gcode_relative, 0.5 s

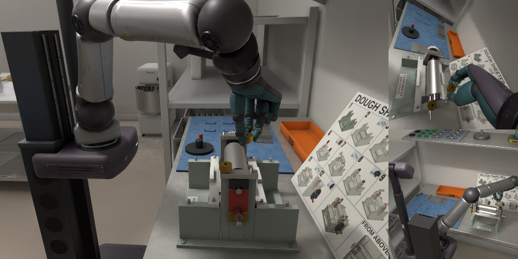R 503 -308 232, 0 1 -100, 53 85 0, 17, tips 14 31 124, 24 63 126, 6 63 125, -10 43 56, -22 41 51. Base. Camera 450 -843 439, -9 94 -34, 100 8 -2

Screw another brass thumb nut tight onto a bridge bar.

G91 G1 X4.9 Y-20.4 Z-25.0 A-0.2 B-0.2 C-1.2 S2.0
M100 (thumb) -0.9 -3.7 0.5
M100 (index) 0.6 1.5 0.6
M100 (middle) 0.1 2.1 0.5
